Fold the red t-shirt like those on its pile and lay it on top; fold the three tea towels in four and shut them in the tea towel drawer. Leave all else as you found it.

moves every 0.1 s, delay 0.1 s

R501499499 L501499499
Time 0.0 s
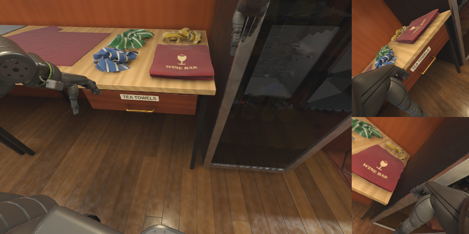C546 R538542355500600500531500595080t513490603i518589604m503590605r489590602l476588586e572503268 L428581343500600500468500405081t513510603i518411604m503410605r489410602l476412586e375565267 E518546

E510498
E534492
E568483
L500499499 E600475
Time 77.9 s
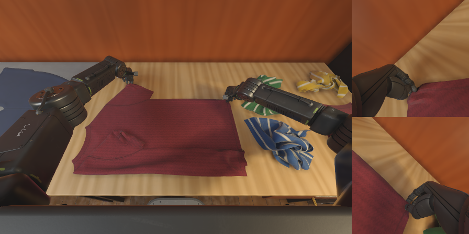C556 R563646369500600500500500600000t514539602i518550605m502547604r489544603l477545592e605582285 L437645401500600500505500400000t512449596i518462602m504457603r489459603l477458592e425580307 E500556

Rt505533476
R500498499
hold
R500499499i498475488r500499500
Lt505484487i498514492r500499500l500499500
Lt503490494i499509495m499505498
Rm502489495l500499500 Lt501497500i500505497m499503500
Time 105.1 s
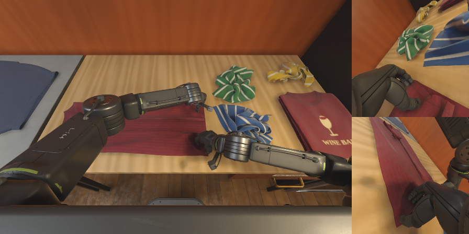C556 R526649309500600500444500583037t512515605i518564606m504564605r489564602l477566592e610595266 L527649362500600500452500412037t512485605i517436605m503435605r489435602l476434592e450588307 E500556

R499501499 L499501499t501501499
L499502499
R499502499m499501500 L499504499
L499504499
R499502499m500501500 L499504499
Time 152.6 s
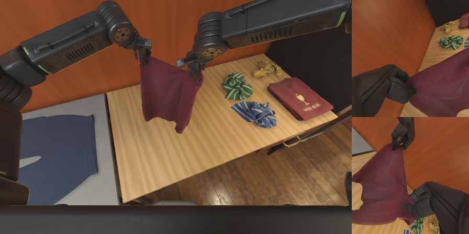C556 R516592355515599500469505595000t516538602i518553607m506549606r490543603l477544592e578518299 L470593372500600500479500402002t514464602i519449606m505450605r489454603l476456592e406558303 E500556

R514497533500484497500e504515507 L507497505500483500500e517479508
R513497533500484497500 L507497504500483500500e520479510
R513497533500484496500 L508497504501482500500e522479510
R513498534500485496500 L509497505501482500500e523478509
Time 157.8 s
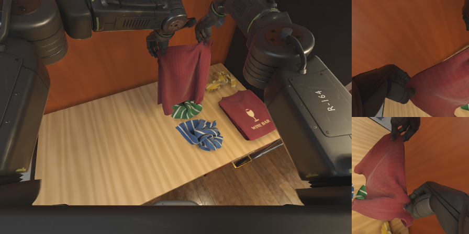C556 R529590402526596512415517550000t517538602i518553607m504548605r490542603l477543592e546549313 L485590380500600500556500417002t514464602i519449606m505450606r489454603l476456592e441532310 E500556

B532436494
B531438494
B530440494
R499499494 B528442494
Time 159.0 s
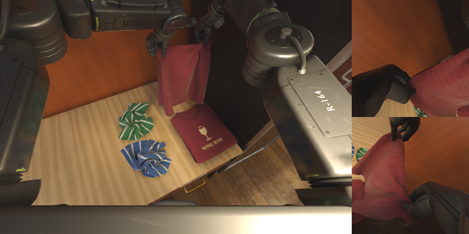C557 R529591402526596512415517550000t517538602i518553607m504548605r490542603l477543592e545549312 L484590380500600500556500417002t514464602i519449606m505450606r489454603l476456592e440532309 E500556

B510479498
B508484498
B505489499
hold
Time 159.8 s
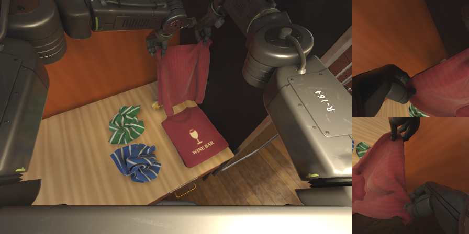C556 R529590402526596512415517550000t517538602i518553607m504548605r490542603l477543592e545549313 L484590380500600500556500417002t514464602i519449606m505450606r489454603l476456592e441532310 E500556

hold
hold
hold
hold
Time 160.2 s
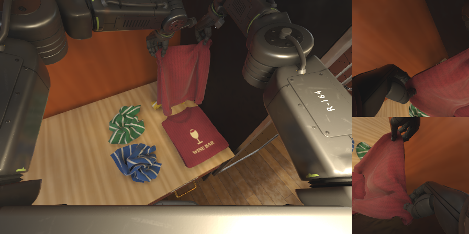C556 R529591402526596512415517550000t517538602i518553607m504548605r490542603l477543592e545549313 L484590380500600500556500417002t514464602i519449606m505450606r489454603l476456592e441532310 E500556

hold
L499499498
hold
hold
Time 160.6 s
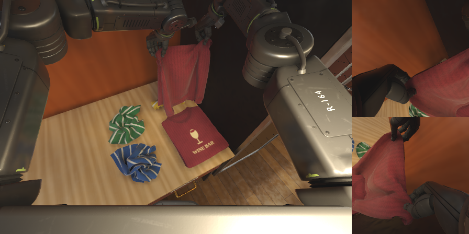C556 R529590402526596512415517550000t517538602i518553607m504548605r490542603l477543592e546549313 L485590380500600500556500417002t514464602i519449606m505450606r489454603l476456592e442532310 E500556

hold
hold
hold
hold
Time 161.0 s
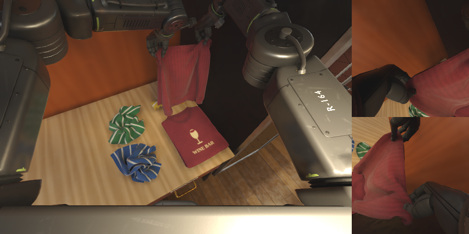C556 R529590402526596512415517550000t517538602i518553607m504548605r490542603l477543592e545549313 L485590380500600500556500417002t514464602i519449606m505450606r489454603l476456592e441532310 E500556

hold
hold
hold
hold
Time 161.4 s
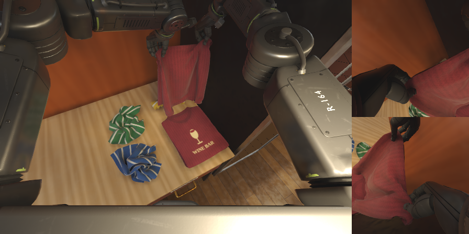C556 R529590402526596512415517550000t517538602i518553607m504548605r490542603l477543592e545549313 L485590380500600500556500417002t514464602i519449606m505450606r489454603l476456592e442532310 E500556

hold
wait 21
R500501494e504501500 L499500498
R500502494e508502501 L499502498e504499500
R500505494e510503501 L498505498e504498499
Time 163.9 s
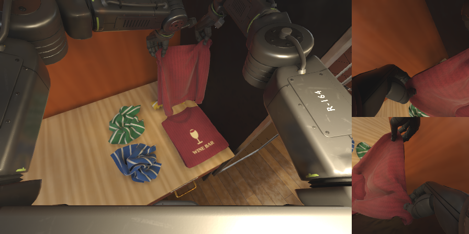C556 R529591402526596512415517550000t517538602i518553607m504548605r490542603l477543592e546549313 L485590380500600500556500417002t514464602i519449606m505450606r489454603l476456592e441532310 E500556

R499508495 L498507498e504500500
R499512495501501500500e509506501 L497511497500501500500e502503502
R498515494 L497514497e501506502
R498518494 L495518497
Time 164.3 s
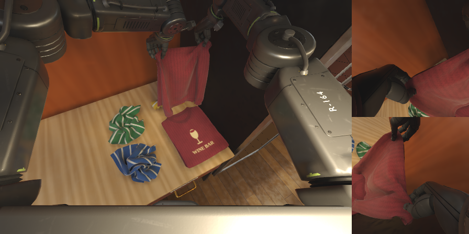C556 R528593402526596512415517550000t517538602i518553607m504548605r490542603l477543592e547550313 L484593380500600500555500417002t514464602i519449606m505450606r489454603l476456592e442531310 E500556

R498521494501501500500 L496521497500501500500
R498524495 L496523497501501500500
R498525495501501500500 L496524497501502500500
R498525495 L496525497
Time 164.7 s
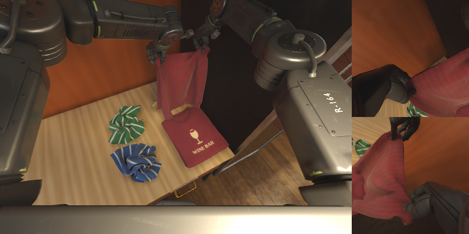C556 R528600402527596513416517551000t517538602i518553607m504548606r490542603l477543592e553552313 L483599380500600500554500416002t514464602i519449606m505450606r489454603l476456592e441534310 E500556

R499525495501501500500 L497525496
R501524492 L499524494500501500500
R504523489 L502524491
R507522484 L505523487
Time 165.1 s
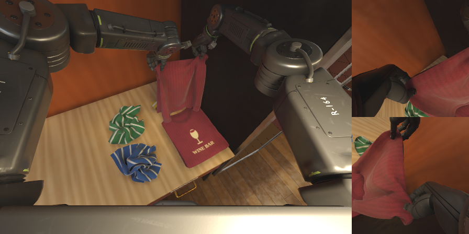C556 R527608401527595513416516552000t517538602i518553607m504548606r490542603l477543592e556556313 L482607379500600500553500415002t514464602i519449606m505450606r489454603l476456592e440538311 E500556

R510522480 L508522482
R511521477 L509521479
R511521475 L510520477
R510520476e526501494 L509520477
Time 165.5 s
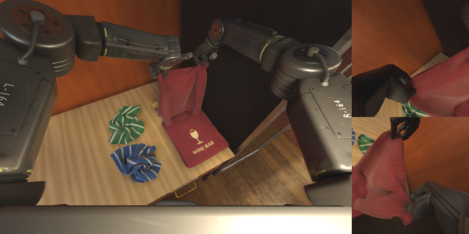C556 R530615396527595514416516552000t517538602i518553607m504548606r490542603l477543592e566558312 L484615375500600500552500415002t514464602i519449606m505450606r489454603l476456592e440541312 E500556

R509520477 L509521478
R509519478 L508521479
R509519478 L508520479
R509519478 L509519479
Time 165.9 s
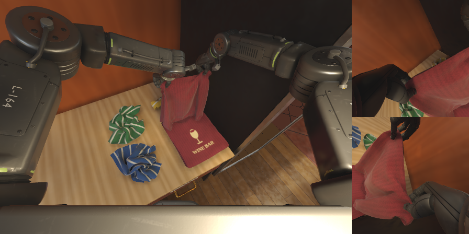C556 R533622390527595514416516552000t517538602i518553607m504548606r490542603l477543592e575557309 L487622369500600500552501415002t514464602i519449606m505450606r489454603l476456592e441543313 E500556

R510519479 L509519479
R510518479 L509518479
R509517480 L508517480
R508515481 L508515482e510507501
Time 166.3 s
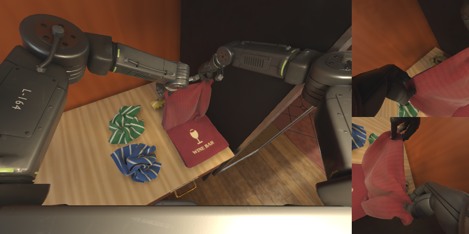C556 R536628384527595514416516552000t517538602i518553607m504548606r490542603l477543592e582558307 L490628363500600500552501415002t514464602i519449606m505450606r489454603l476456592e443546313 E500556

R507512484 L507513484
R505510486 L505510486
R505508489 L503508489
R503506491 L502505492
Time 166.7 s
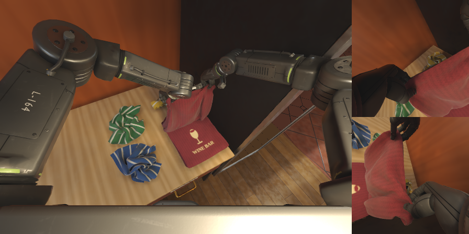C556 R538633379526595514416516552000t517538602i518553607m504548606r490542603l477543592e586559305 L493633358500600500552501415002t514464602i519449606m505450606r489454603l476456592e446548314 E500556

R502503494 L501504494
hold
R500500497
hold
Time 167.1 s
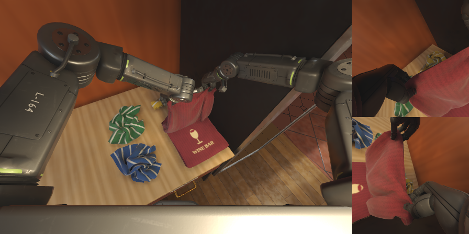C556 R539635377527595513416516552000t517538602i518553607m504548606r490542603l477543592e587560304 L494635356500600500552500415002t514464602i519449606m505450606r489454603l476456592e446549314 E500556

L499499498
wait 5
R500500497 L499500497
R501502496 L500502496
R502505493 L502505493
R504508490500501499500 L504508490
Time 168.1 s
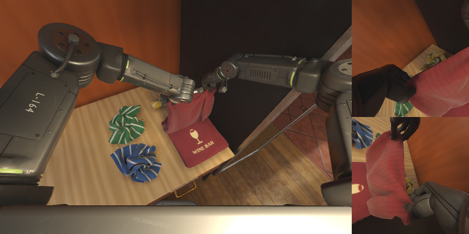C556 R540635376526595513416516552000t517538602i518553607m504548606r490542603l477543592e588560304 L494635355500600500552500415002t514464602i519449606m505450606r489454603l476456592e447550314 E500556

R506512486 L506512486
R508516483500501499500 L508516483
R511519481e508503495 L510519480
R512520480501501499500 L512520479
